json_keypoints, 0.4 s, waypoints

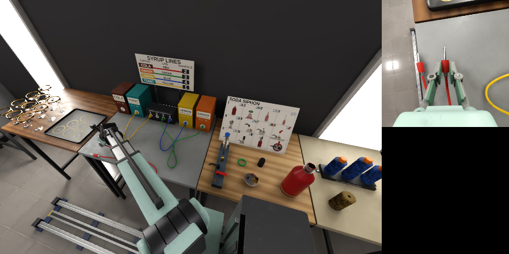R 704 -375 52, 58 -7 -81, -13 -99 0, 17. Base. Head -73 45. Camera -21 92 857, 21 -68 -71, -96 -29 0
{"arm": {"points": [634.2, -365.8, 149.7, 706.3, -356.6, 52.5, 701.6, -392.9, 52.4]}, "base": [0.0, 0.0, 0.000], "head": [-1.277, 0.784]}

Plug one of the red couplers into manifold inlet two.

{"arm": {"points": [590.0, -401.2, 226.4, 655.2, -425.6, 128.2, 645.5, -443.0, 128.1]}, "base": [0.0, 0.0, -0.001], "head": [-1.275, 0.783]}
